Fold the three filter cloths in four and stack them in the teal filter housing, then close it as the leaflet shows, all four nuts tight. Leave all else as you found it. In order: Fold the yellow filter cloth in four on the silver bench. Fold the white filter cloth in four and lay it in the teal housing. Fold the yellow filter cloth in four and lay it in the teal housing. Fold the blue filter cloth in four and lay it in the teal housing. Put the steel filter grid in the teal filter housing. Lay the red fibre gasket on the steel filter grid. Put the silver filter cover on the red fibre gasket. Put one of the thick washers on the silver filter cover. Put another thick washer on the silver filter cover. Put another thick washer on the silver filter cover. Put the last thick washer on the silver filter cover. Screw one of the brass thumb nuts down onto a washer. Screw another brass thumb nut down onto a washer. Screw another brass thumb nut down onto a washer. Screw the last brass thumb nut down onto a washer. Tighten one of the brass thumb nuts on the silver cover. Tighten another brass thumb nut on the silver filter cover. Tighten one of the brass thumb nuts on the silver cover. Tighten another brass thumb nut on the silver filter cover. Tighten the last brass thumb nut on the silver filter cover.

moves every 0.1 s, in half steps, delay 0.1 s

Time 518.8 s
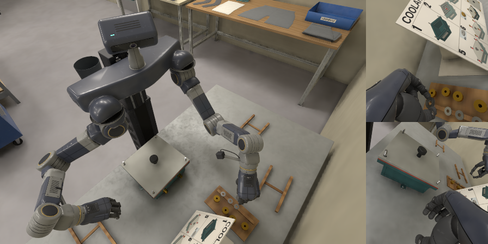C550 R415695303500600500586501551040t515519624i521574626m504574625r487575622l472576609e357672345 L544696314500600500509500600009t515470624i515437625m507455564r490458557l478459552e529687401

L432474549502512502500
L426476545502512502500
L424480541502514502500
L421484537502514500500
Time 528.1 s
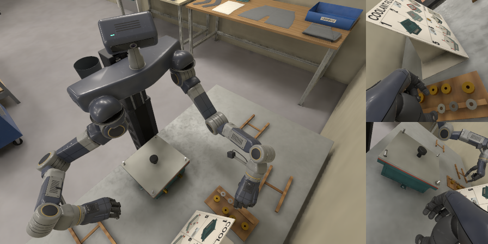C550 R415695303500600500586501551040t515519624i521574626m504574625r487575622l472576609e357672345 L546708314499600500548500588020t515478624i516428626m506456574r490460566l479461560e532684400

L504548498
L500530500
L498512502
hold
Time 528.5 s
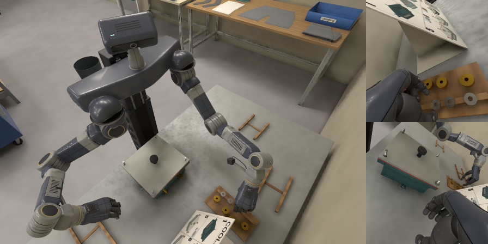C550 R415695303499600500586501551040t515519624i521574626m504574625r487575622l472576609e357672345 L546718313499600500548500588020t515478624i516428626m506456574r490460566l479461560e531687401

hold
hold
L500502504
L500504504
L500508502
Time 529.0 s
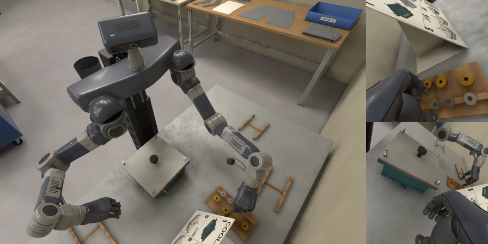C550 R415695303499600500586501551040t515519624i521574626m504574625r487575622l472576609e357672345 L546718313500600500548500588020t515478624i516428626m506456574r490460566l479461560e531687402

L500512502
L500514504
L500514504500502500500
L500514504
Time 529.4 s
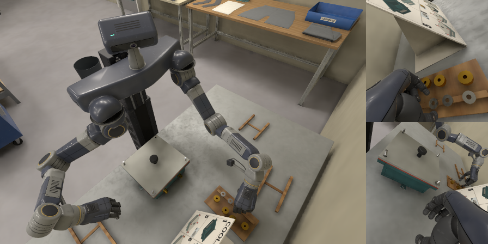C550 R415695303499600500586501551040t515519624i521574626m504574625r487575622l472576609e357672345 L547721313500600500548500588020t515478624i516428626m506456574r490460566l479461560e530688402

L500512502
L498510502
L498506502
hold
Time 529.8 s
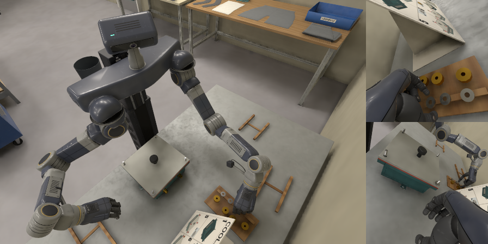C550 R415695303499600500586501551040t515519624i521574626m504574625r487575622l472576609e357672345 L546724313500600500549500587020t515478624i516428626m506456574r490460566l479461560e530688402

hold
L500498504
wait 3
Lt500495500i499505500
hold
Lt500495500i500505500
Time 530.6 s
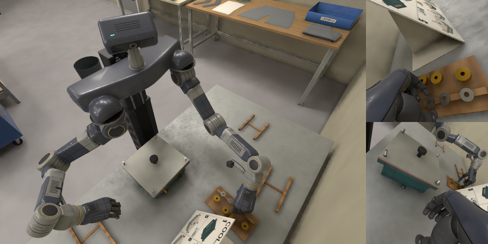C550 R415695303499600500586501551040t515519624i521574626m504574625r487575622l472576609e357672345 L547724313500600500549500587017t515475624i515430626m506456574r490460566l479461560e530688402

Lt500495500i500506500
Lt500496500i500506500
Lt500496500i500506500
Lt500499500i500502500
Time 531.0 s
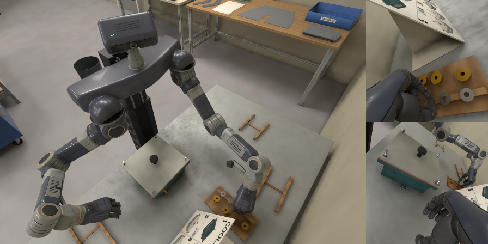C550 R415695303500600500586501551040t515519624i521574626m504574625r487575622l472576609e357672345 L547724313500600500549500587009t515470625i515436626m506456574r490460566l479461560e530688402

Lt501495498i501506498m500500499r500500499l500500499
Lt501493498i502508497m500500497r500500497l501500497
hold
Lt500491498i501508498m500500497r500500497l501500497
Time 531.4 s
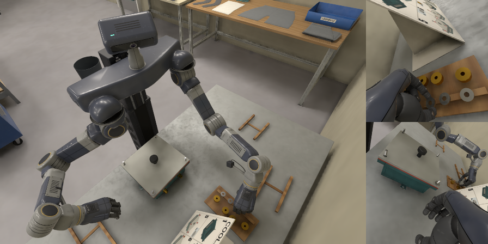C550 R415695303499600500586501551040t515519624i521574626m504574625r487575622l472576609e357672345 L547724313500600500549500587008t515470624i516438625m506456572r490460564l479461558e530688402

Lm500500497r500500497l500500497
Lm500500497
Lt501492498m500500497r500499497l500499498
hold
Lm500500497l500499498
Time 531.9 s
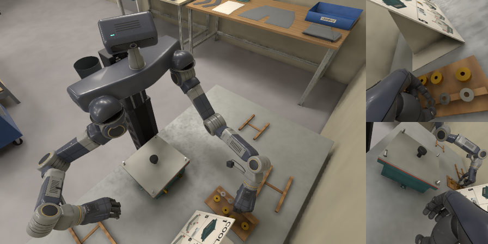C550 R415695303499600500586501551040t515519624i521574626m504574625r487575622l472576609e357672345 L547724313500600500549500587008t515470624i516438626m506456568r490460560l479461554e530688402

hold
Lm500499498r500499499l500499499
hold
hold
L500484502r500499499
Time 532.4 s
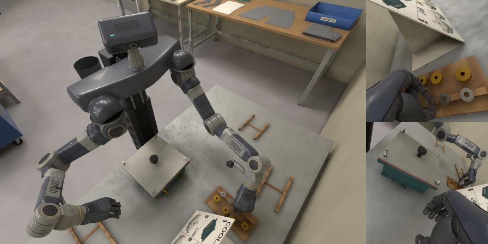C550 R415695303500600500586501551040t515519624i521574626m504574625r487575622l472576609e357672345 L547724313500600500549500587008t515470624i516438626m506455565r490459558l478459553e530688402

L500468504
L496452506
L488444512500502500500
L473438525500506500500
